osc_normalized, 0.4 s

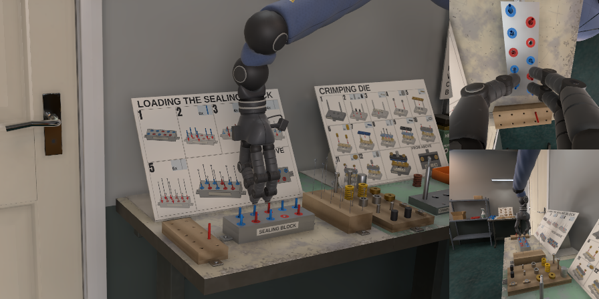R 760 -30 99, -11 0 -99, -80 59 9, 13, tips 0 -18 177, 15 17 178, -15 16 178. Base. Camera 167 1181 559, 47 -84 -26, -87 -50 3

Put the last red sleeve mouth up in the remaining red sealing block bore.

[0.162, 0.528, -0.004, 0.023, -0.014, 0.071, 0.84, 0.000, 0.000, 0.000, 0.000, 0.000, 0.000, 0.000, 0.000, 0.000, 0.000, 0.000, -0.001]
